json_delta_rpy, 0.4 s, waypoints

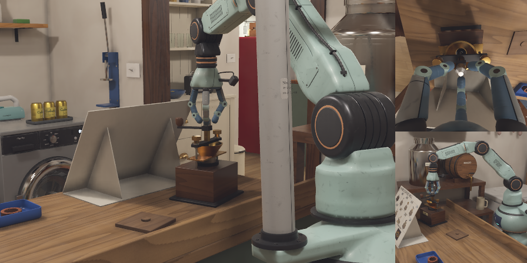R 604 -20 231, 1 -1 -100, 2 100 -1, 31, tips 0 -24 147, 20 12 146, -20 12 147. Base. Camera -766 710 457, 88 -45 -17, -46 -89 -1

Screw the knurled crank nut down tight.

{"arm": {"position": {"x": 0.0, "y": 0.3, "z": 0.0}, "rotation": {"roll": -0.1, "pitch": 0.6, "yaw": 54.8}, "index": {"index_x": 0.1, "index_y": 0.0, "index_z": 0.0}, "middle": {"middle_x": 0.0, "middle_y": 0.0, "middle_z": 0.1}}}
